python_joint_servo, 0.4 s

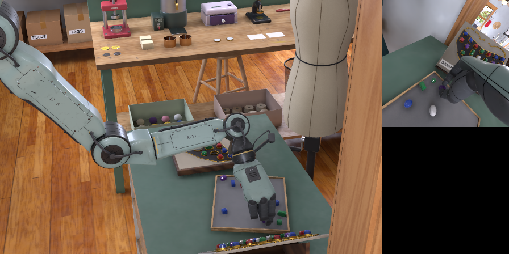R joints 8 28 67 -38 -89 91, 671 -213 33, 12 -4 -99, -15 -99 2, 2, tips 19 41 148, 21 71 150, 8 53 84, -13 49 75. Torso joints 766. Camera 53 -1232 993, 32 81 -49, 92 -39 -3
arm.servo_j([0.142, 0.491, 1.177, -0.664, -1.553, 1.592])
arm.gripper.move(0.002)
arm.move_thumb(0.019, 0.041, 0.148)
arm.move_index(0.021, 0.071, 0.150)
arm.move_middle(0.008, 0.053, 0.084)
arm.move_ring(-0.013, 0.049, 0.075)
torso.move(0.766)

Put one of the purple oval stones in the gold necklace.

arm.servo_j([0.100, 0.489, 1.228, -0.671, -1.623, 1.602])
arm.gripper.move(0.000)
arm.move_thumb(0.019, 0.043, 0.148)
arm.move_index(0.021, 0.069, 0.149)
arm.move_middle(0.008, 0.053, 0.085)
arm.move_ring(-0.013, 0.049, 0.074)
